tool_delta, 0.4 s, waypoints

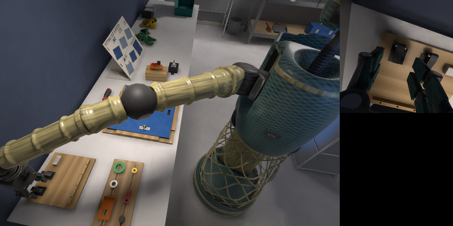R -512 797 245, 0 100 -1, 14 1 99, 55. Base. Camera 873, 4 77 64, 100 -5 0

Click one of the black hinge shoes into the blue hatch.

R501503534500500500477
